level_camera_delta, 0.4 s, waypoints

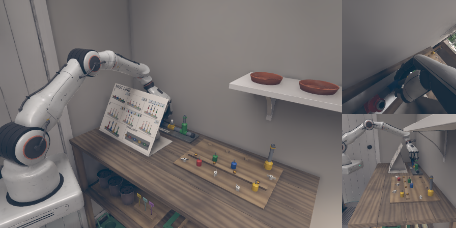R -56 559 1203, -10 99 3, 98 10 -17, 23, tips 15 44 176, 34 87 177, 9 89 177, -14 58 81, -31 59 73. Base. Camera 639, 1 41 91, 100 -2 0

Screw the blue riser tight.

R501499499499509500485t514525493i498491497m499488495r500502498l500501498 B500500500
